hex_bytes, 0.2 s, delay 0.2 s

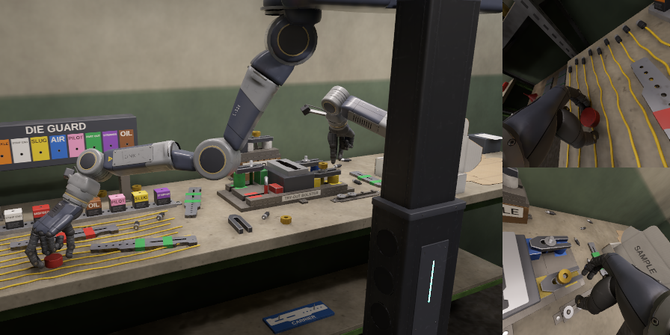R 286 386 1499, 0 100 0, 39 0 92, 41, tips 15 19 124, 24 75 125, 6 75 126, -10 40 63, -22 39 57. L -462 498 985, 0 100 0, 74 0 67, 52, tips 15 -13 124, 23 -80 125, 6 -80 126, -10 -40 66, -21 -39 60. Base. Camera 518, 0 27 96, 100 -1 0

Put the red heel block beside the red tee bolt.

7397C285680B7FC60790B8008008008008008008008008008008008008008008008027FB805800800800741800800800800800800800800800800800800800800800800800800
